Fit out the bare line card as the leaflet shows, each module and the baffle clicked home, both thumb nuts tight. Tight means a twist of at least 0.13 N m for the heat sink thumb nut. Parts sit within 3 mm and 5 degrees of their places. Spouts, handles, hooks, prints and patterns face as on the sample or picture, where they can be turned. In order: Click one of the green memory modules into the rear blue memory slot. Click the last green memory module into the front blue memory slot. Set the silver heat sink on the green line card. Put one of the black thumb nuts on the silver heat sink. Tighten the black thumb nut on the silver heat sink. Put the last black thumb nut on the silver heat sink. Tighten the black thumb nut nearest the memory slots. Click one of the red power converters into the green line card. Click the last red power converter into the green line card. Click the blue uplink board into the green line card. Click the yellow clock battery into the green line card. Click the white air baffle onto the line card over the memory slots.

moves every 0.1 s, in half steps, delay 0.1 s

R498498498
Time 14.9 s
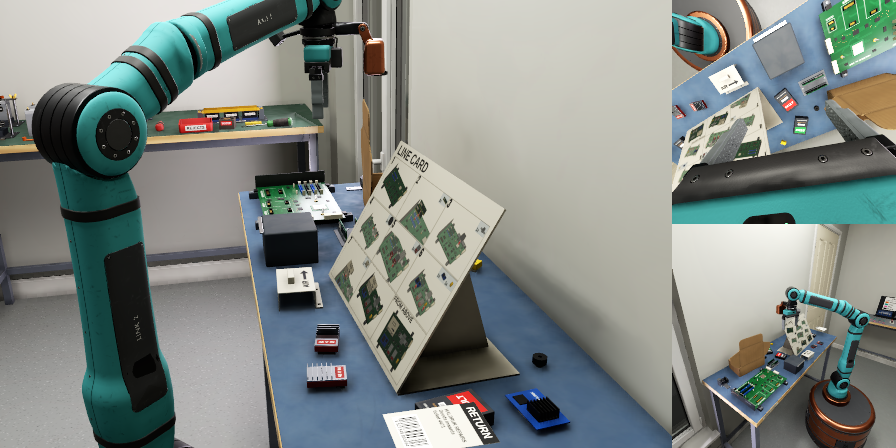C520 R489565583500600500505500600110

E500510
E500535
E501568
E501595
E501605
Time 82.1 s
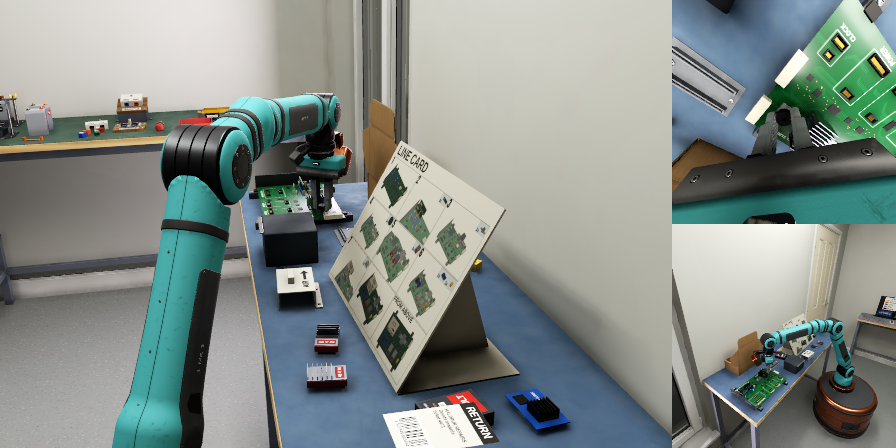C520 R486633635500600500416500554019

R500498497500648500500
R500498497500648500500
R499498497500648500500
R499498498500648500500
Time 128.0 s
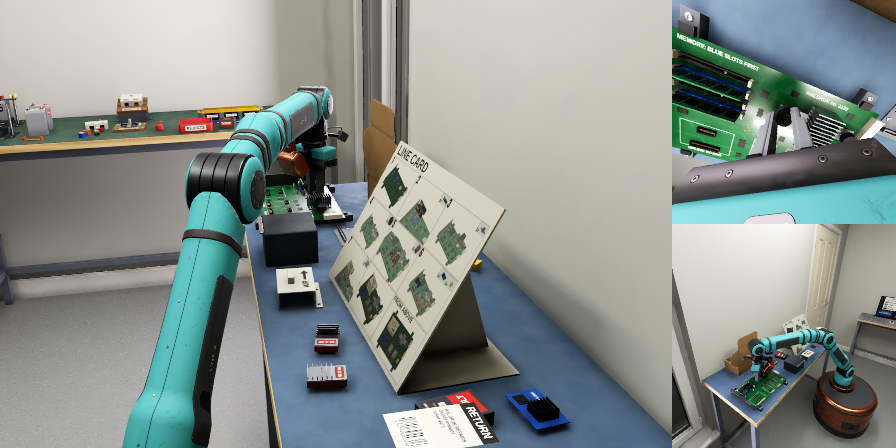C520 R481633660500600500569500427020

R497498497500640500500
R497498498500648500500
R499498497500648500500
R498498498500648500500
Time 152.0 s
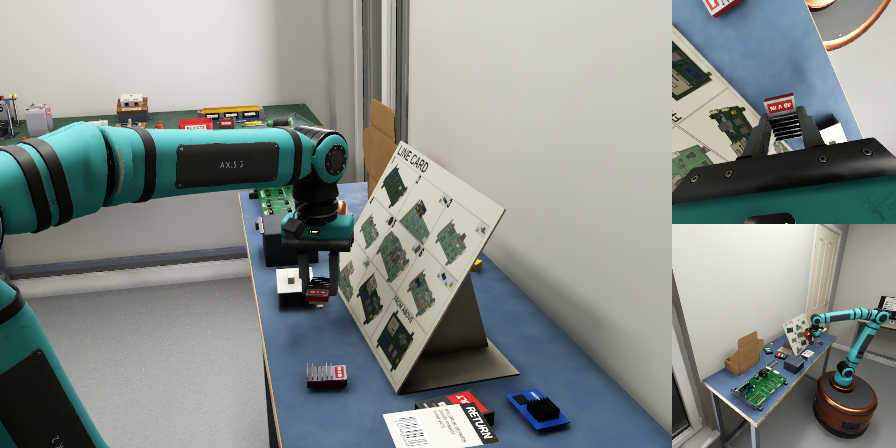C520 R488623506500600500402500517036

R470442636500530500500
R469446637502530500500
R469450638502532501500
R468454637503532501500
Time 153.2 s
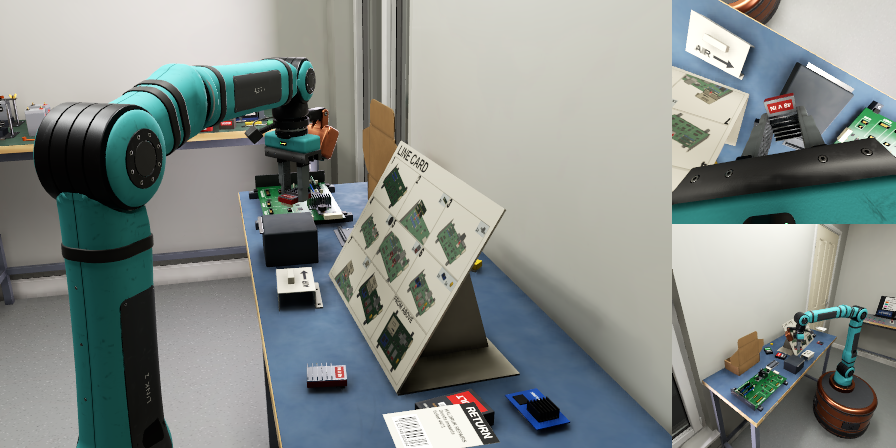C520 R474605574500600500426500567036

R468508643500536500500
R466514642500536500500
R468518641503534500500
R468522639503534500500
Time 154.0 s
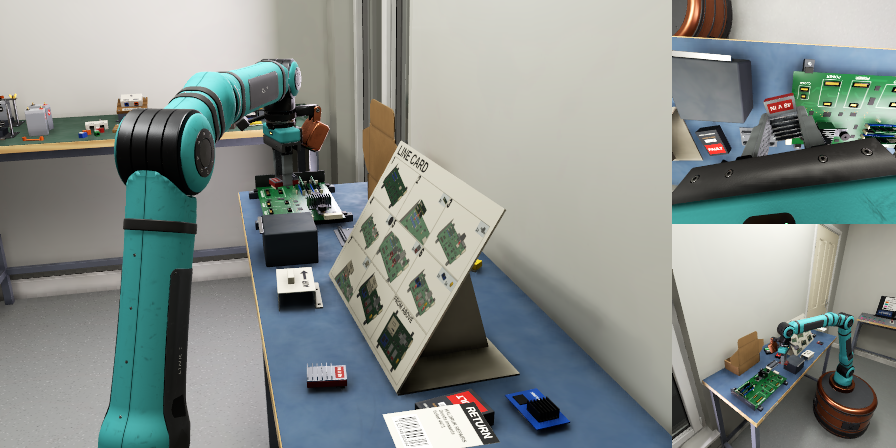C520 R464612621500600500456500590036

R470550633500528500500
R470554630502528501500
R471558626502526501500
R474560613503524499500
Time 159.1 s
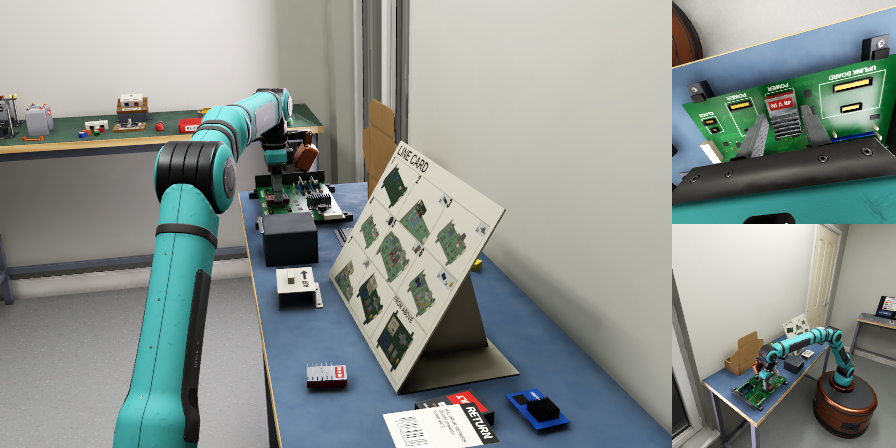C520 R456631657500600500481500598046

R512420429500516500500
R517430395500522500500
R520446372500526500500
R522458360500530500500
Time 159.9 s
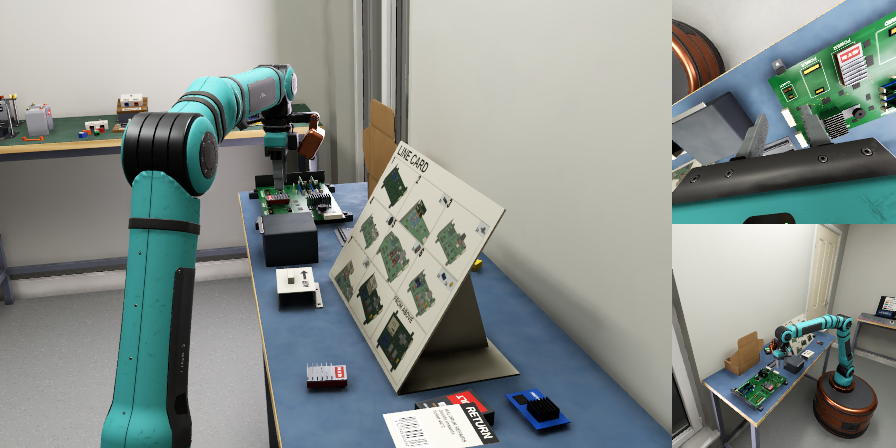C520 R463614622500600501507499600046

R524472353500534500527
R523476353500536500500
R524478353500536500500
R525480352498538500500
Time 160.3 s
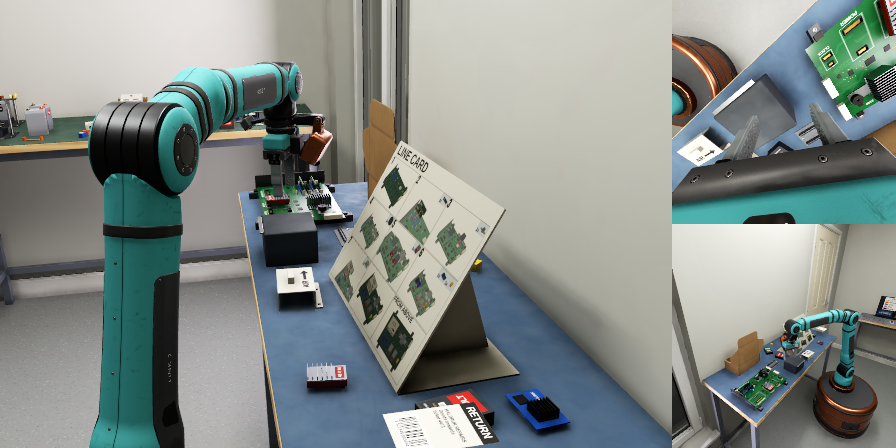C520 R467610599500600501527499596073

R524482353498538499500
R524486351497540499500
R523490351499542498500
R526492351500542500500
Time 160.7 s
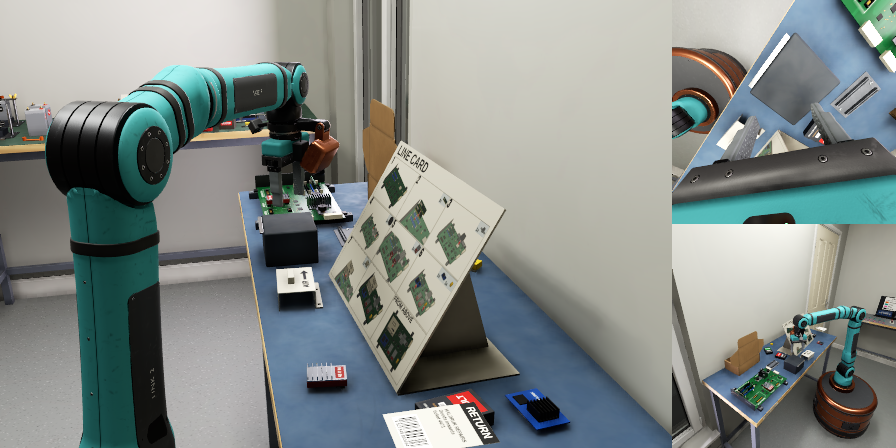C520 R471608575500600500547500588073

R525494352500542500500
R525498352500544500500
R523502350499544498500
R524504352499544498500
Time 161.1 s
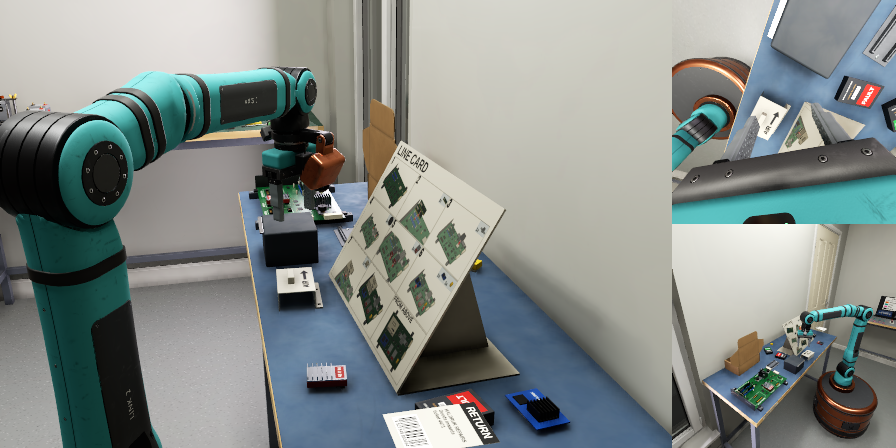C520 R476608551500600501567500574073

R524508352497542500500
R525510352497540500500
R524514352498540499500
R525518353498538499500
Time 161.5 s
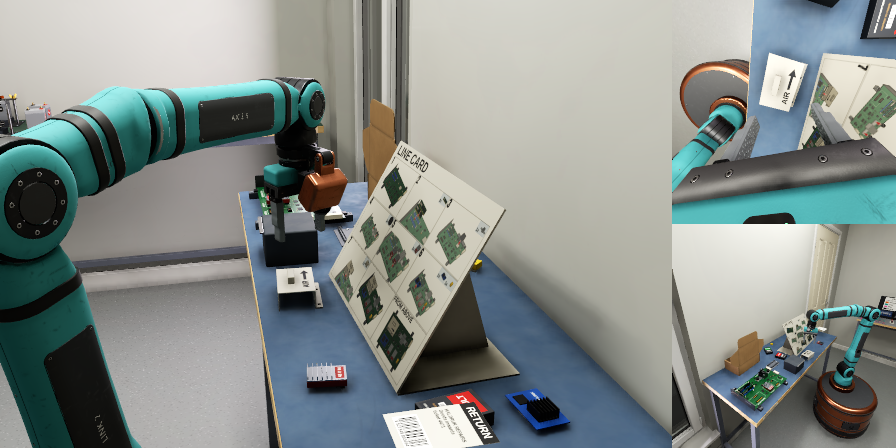C520 R480609527500600500583500556073

R524522351498538499500
R525526353498536499500
R525530356498536499500
R524534358498534499500
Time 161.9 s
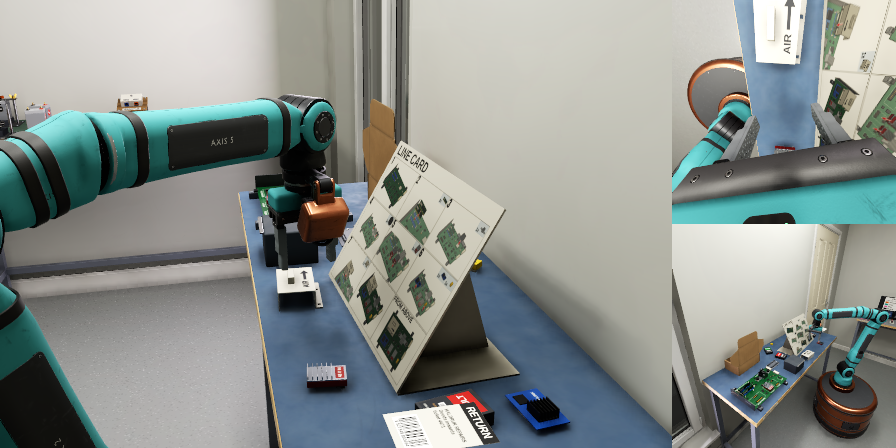C520 R484613503500600500593500537073

R523538357498532499500
R524540359498532499500
R525542362499530498500
R523546368498530498500
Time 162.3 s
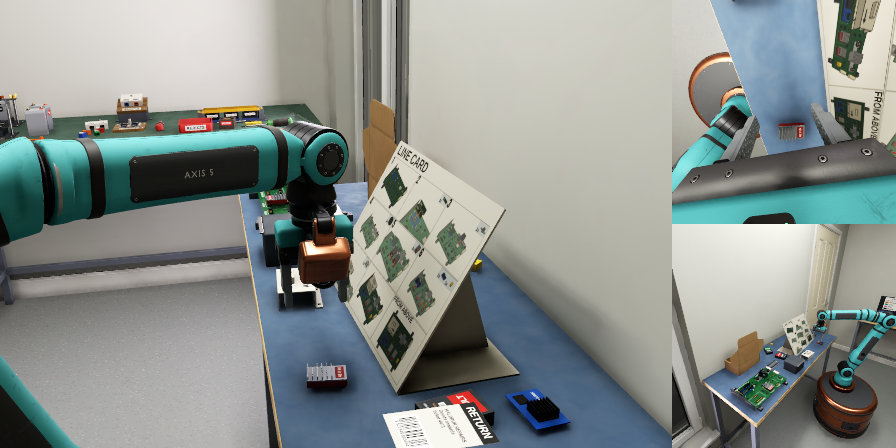C520 R488620481499600501598501520073

R519550390498524498500
R512550423498518500500
R508540457
R505526480
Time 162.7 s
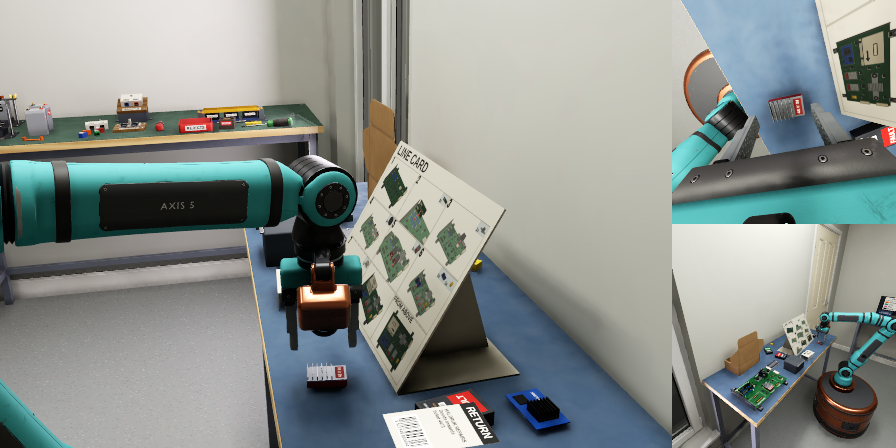C520 R491628464500600501600500506073

hold
hold
hold
hold
hold
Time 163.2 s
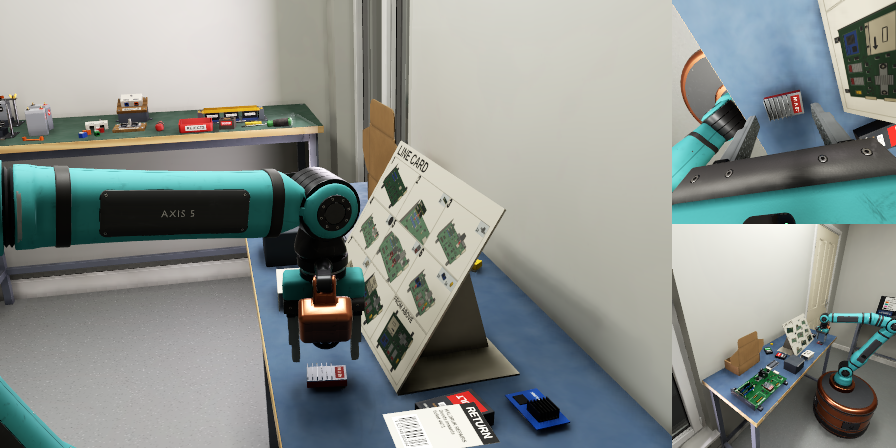C520 R492630462500600500600500506073

hold
hold
hold
R500500502
R500500504
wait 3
R498516500
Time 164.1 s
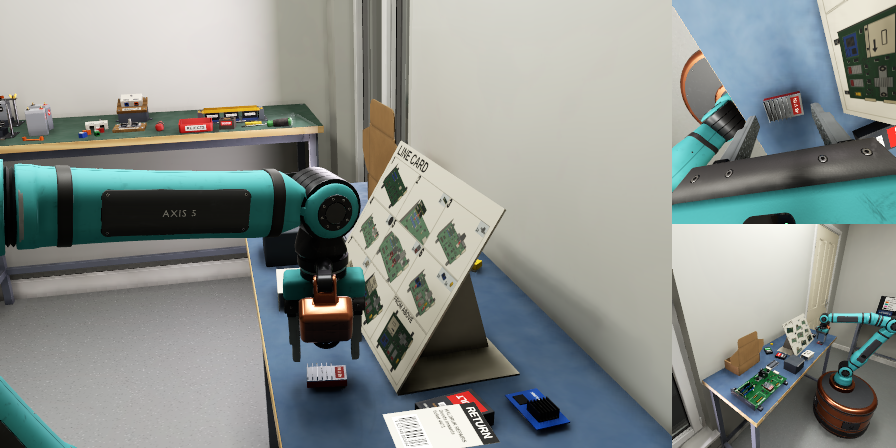C520 R492630463500600500600500506073

R498532500
R498546500
R500546500
R500536500
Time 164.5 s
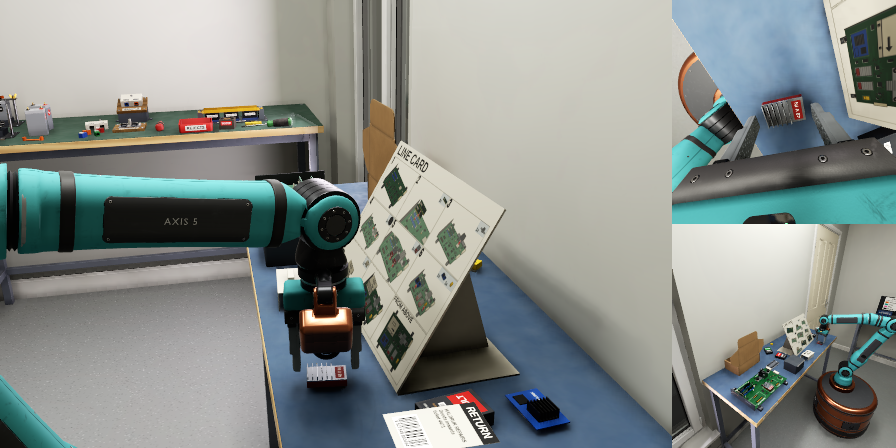C520 R492636463500600500600500506073

R500522500
hold
hold
hold
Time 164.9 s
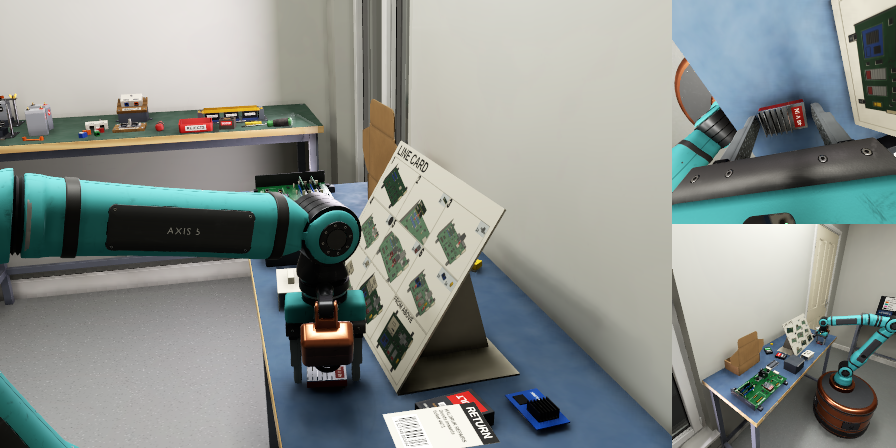C520 R492640462500600500600500506073

R498498500500500500460
R498498500500500500460
R498498500500500500460
R498498502500500498490
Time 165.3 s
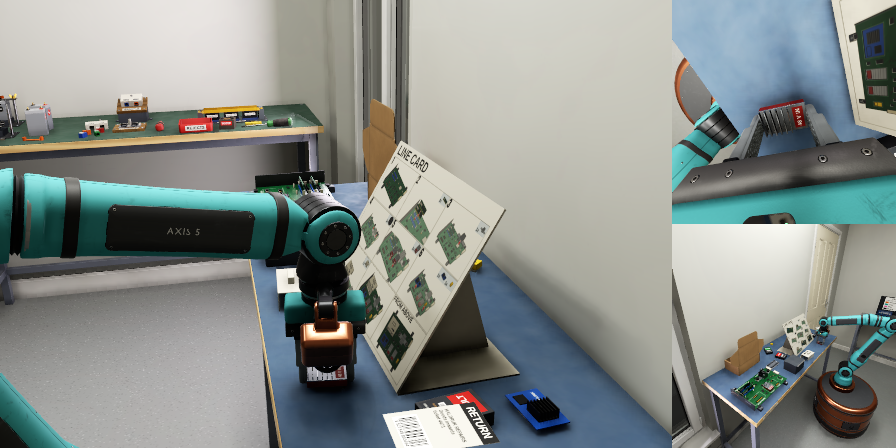C520 R492640462500600500600500506057

R498498502500500498490
R498498500500500500490
hold
R500498500
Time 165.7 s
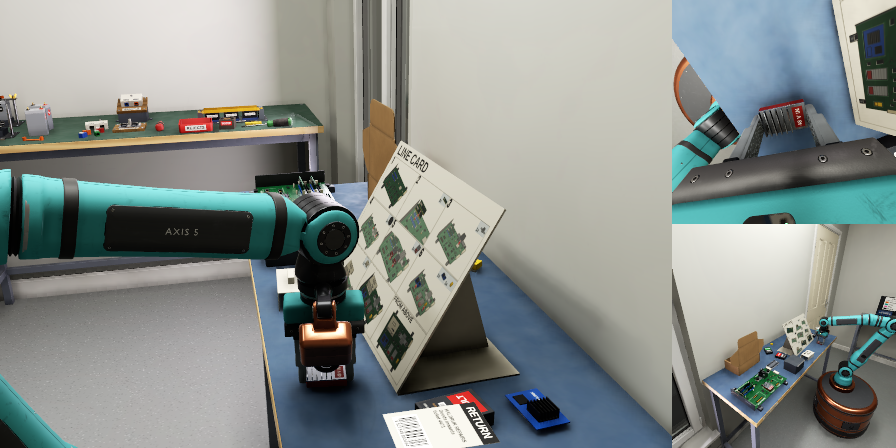C520 R492639462500600500600500506057

hold
hold
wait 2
R498478506500498500500
R495456516500494500500
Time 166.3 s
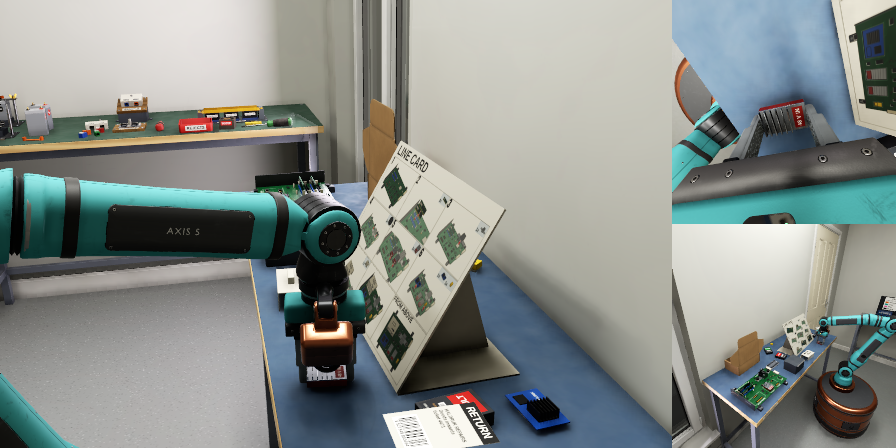C520 R492639463500600500600500506057

R492432544500480500500
R485422573500464500500
R481424603500450500500
R477430620502440500500
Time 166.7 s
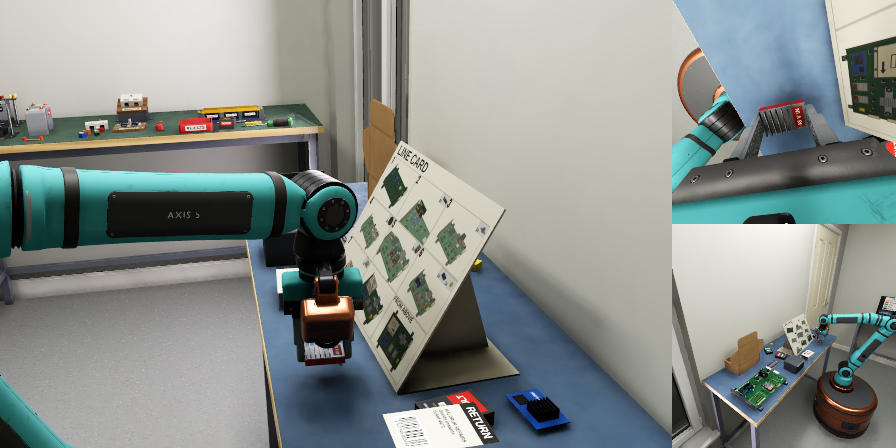C520 R491631468500600500599500514057

R475436632502436500500
R475440637502432501500
R473444638502430501500
R473448637502430501500
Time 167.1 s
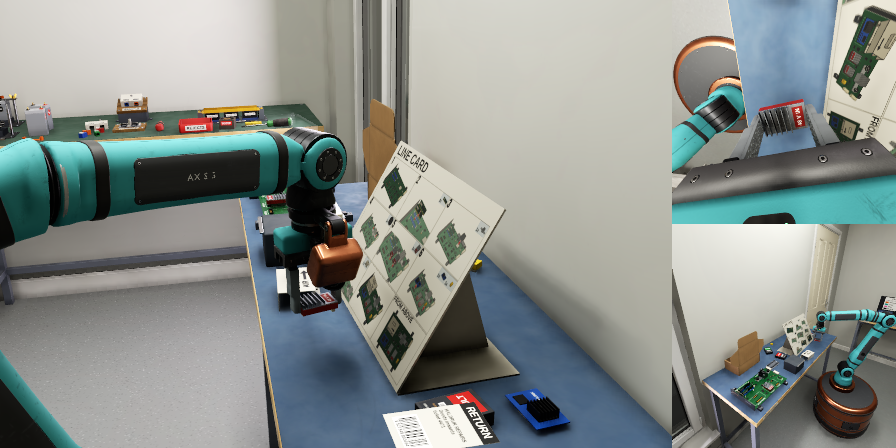C520 R487620488501600499588500547057

R473452640502428501500
R474454641502426501500
R471460643501424501500
R472464642501424502500
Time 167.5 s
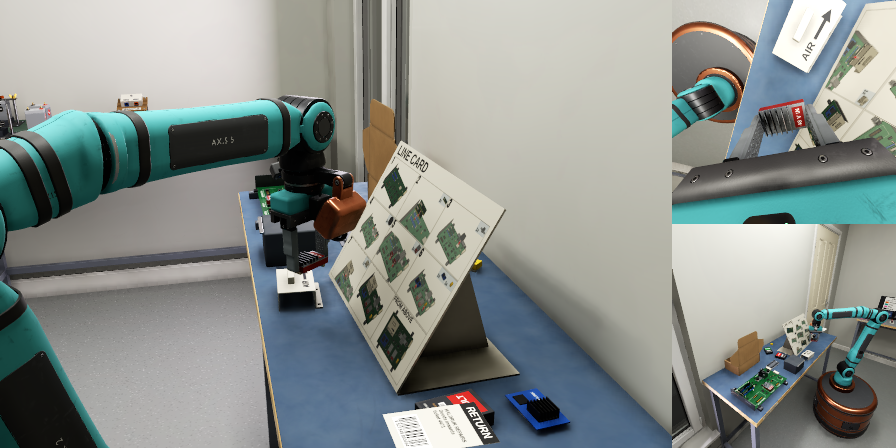C520 R484612510500600500563500577057

R470470644501422502500
R471474645501420502500
R472480646501416502500
R472486646502416499500
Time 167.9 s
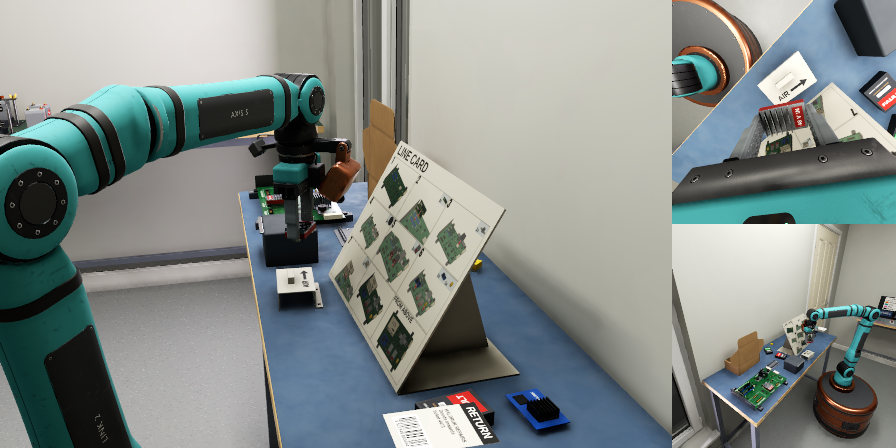C520 R479607533500600499525501597057

R472492645502414500500
R471498647502414500500
R471504646502414502500
R471508645502416502500
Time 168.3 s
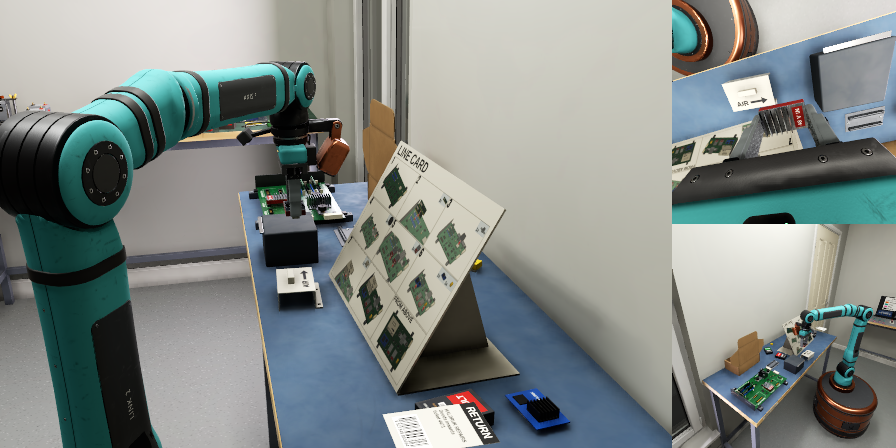C520 R475605556500600499478501598057

R472512645502418501500
R471514644502418501500
R472520644502420501500
R474526642502422501500
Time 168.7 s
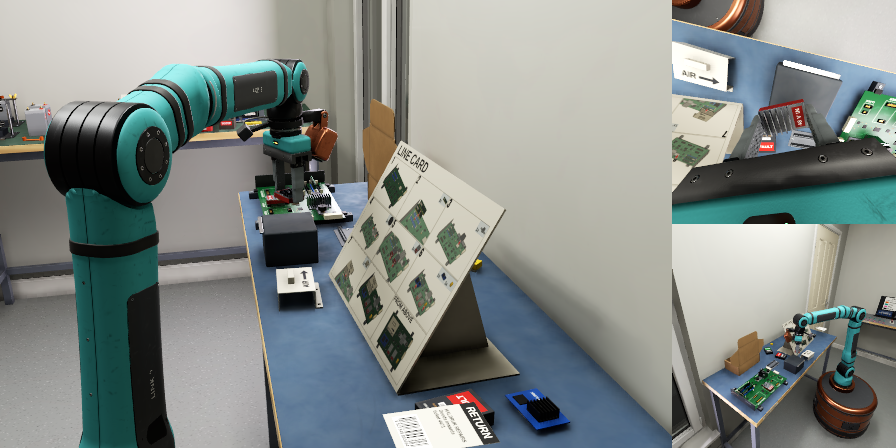C520 R471607580500600500437500577057

R472532641500426500500
R474536639502428499500
R473540639502432499500
R473546636503434501500
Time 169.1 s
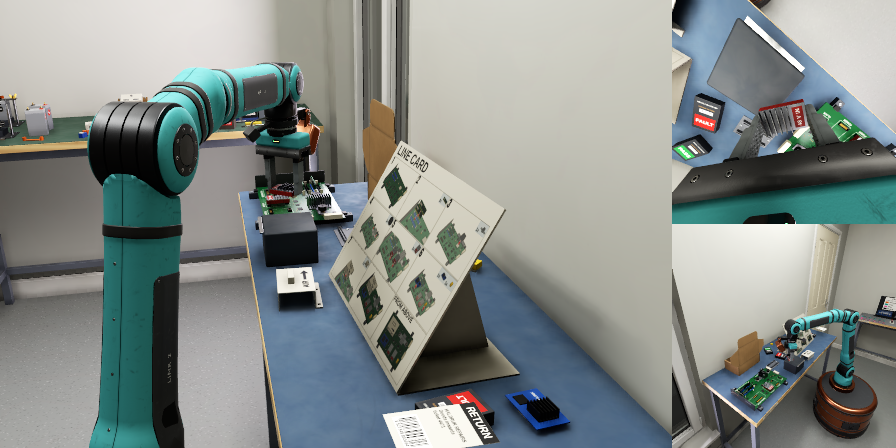C520 R466612603500600499410500544057

R474548636501436502500
R474552633501436502500
R476554626500440500500
R478558614502446500500
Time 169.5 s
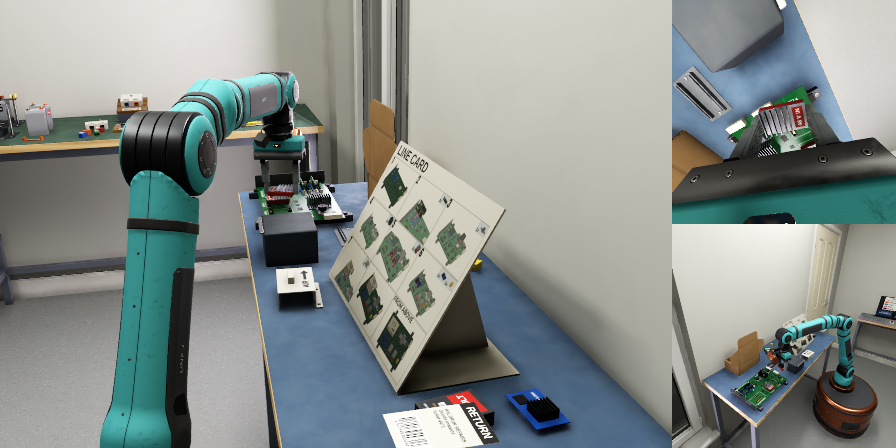C520 R463620625500600499400500508057

R482556584502460500500
R488550553502474500500
R493532523
hold
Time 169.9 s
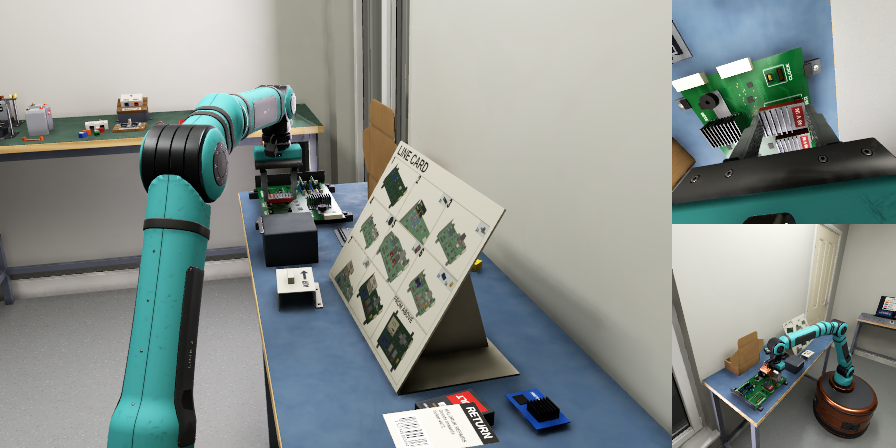C520 R460629641500600500401500483057

R498502502
hold
hold
hold
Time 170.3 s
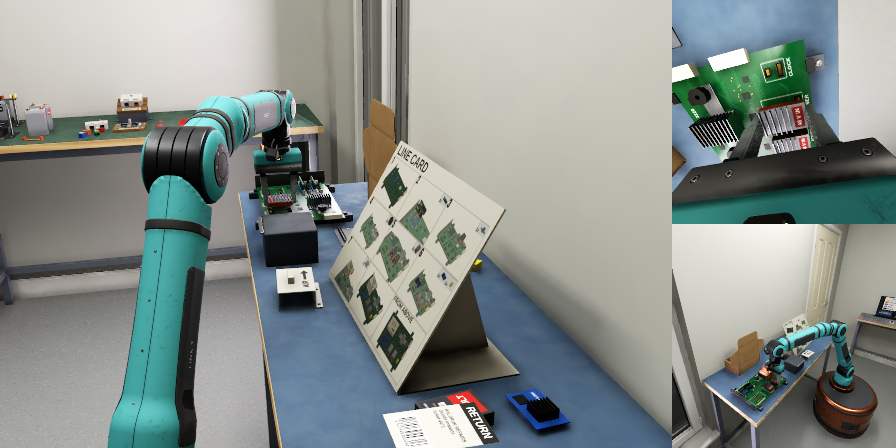C520 R459631642500600500402500481057

hold
hold
hold
R497496495
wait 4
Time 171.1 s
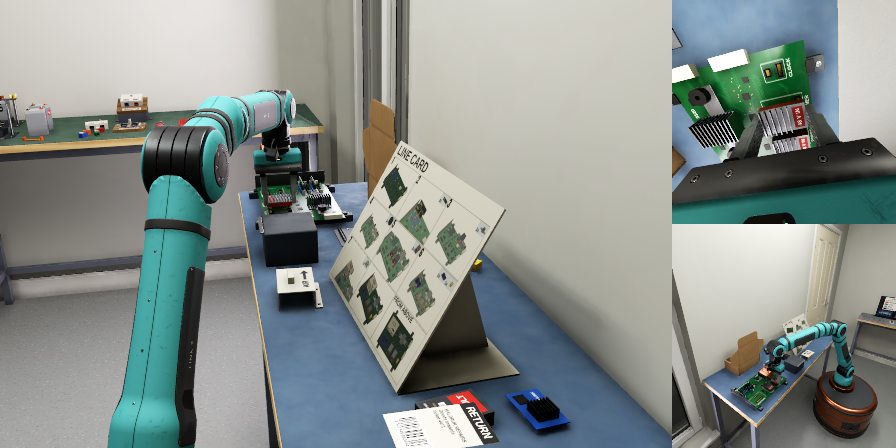C520 R459631642500600500402500481057

R498500498
R498504498500500498500
R498510498
R498512498
R498514498
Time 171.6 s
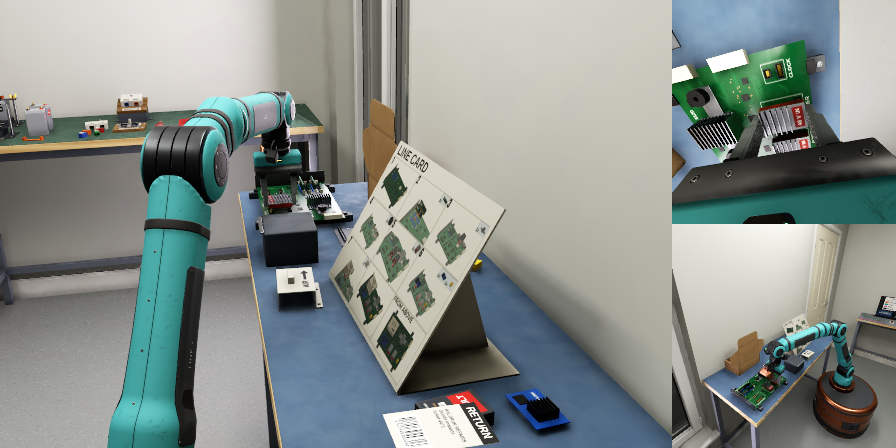C520 R459633642500600500402501481057

R498514498
R498514498
R498514498
R498520498
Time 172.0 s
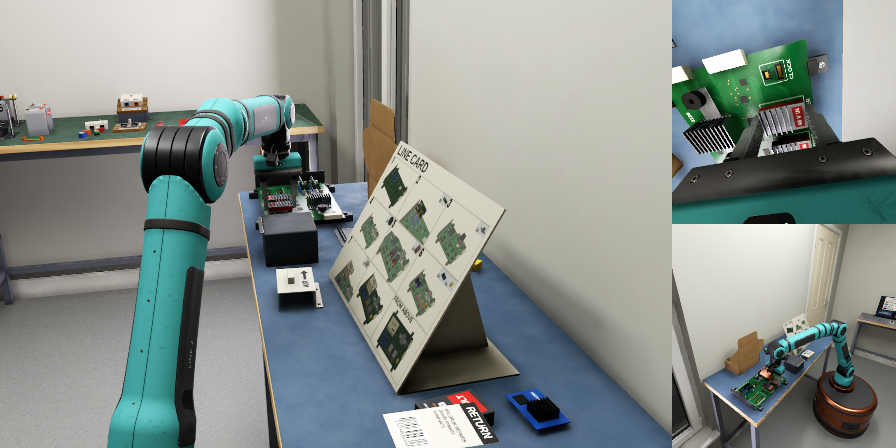C520 R459634642501600501402501481057

R498526498
R498530498
R498534498
hold
hold
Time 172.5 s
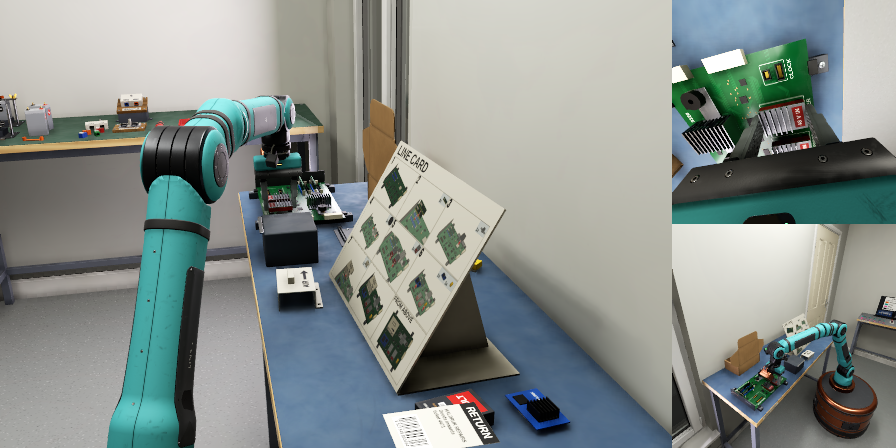C520 R459635642501600501402501481057

R498530498
R498522498
R498516498
R498508498
R498500498
R498494498
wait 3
R498494498500500500510
hold
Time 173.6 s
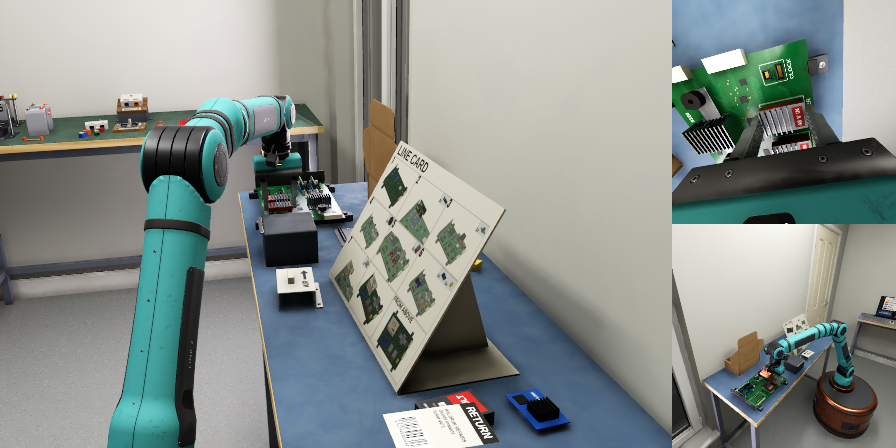C520 R459635642500600501402501481057

hold
hold
R496494497
R496476497
R499452494500502500500
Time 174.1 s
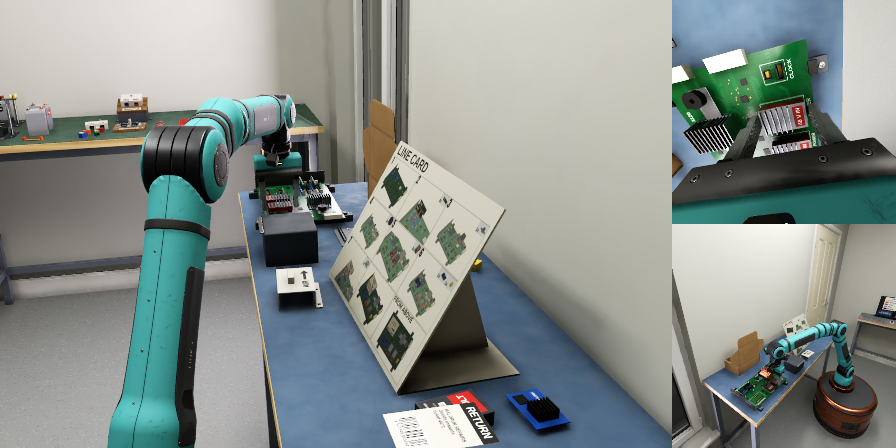C520 R459634642500600500402500481067

R503430474500508500500
R510418447502518502500
R518426412501532504500
R526440385503542505478
